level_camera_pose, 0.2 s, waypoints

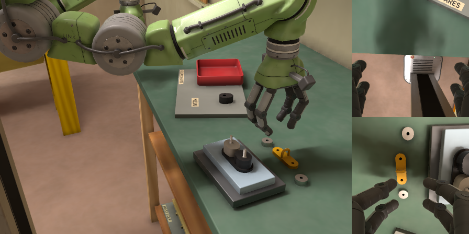R 192 402 661, 1 100 0, -92 1 -38, 38, tips 18 -27 147, 18 27 147, -18 27 147, -18 -27 147. L -141 396 1089, 0 100 0, 30 0 -95, 126, tips 18 74 147, 18 -74 147, -18 -74 147, -18 74 147. Base. Camera 491, -2 50 87, 100 3 0
R548600415501600500408501462038t500500500i500500500m500500500r500500500 L465599522500600500530500405126t500500500i500500500m500500500r500500500 B500500500

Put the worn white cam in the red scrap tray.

R539595413500600500408500462038i500499500
